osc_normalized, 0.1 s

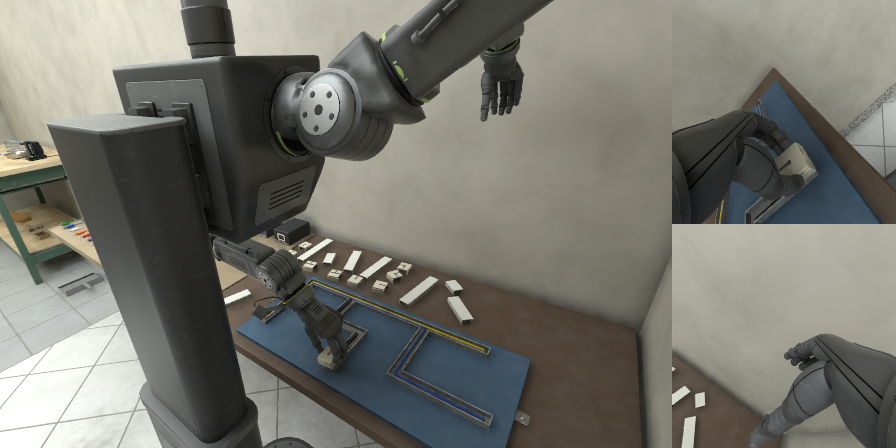R 497 -278 477, 0 0 -100, 100 0 0, 81, tips 13 -10 103, 18 89 104, 3 90 105, -11 90 102, -24 88 86. L 121 -112 43, 11 -10 -99, 1 99 -10, 30, tips 13 -17 104, 20 -60 105, 5 -61 105, -9 -36 47, -18 -35 43. Base. Camera -282 -465 580, 72 56 -42, 60 -80 -5

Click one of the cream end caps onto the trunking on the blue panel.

[0.000, 0.000, 0.000, 0.000, 0.000, 0.000, -1.00, 0.000, 0.000, 0.000, 0.000, 0.000, 0.000, 0.000, 0.000, 0.000, 0.000, 0.000, 0.000, 0.000, 0.000, 0.000, 0.000, 0.000, 0.000, 0.000, 0.000, 0.000, 0.61, 0.000, 0.000, 0.000, 0.000, 0.000, 0.000, 0.000, 0.000, 0.000, 0.000, 0.000, 0.000, 0.000, 0.000, 0.000, 0.000, 0.000, 0.000]
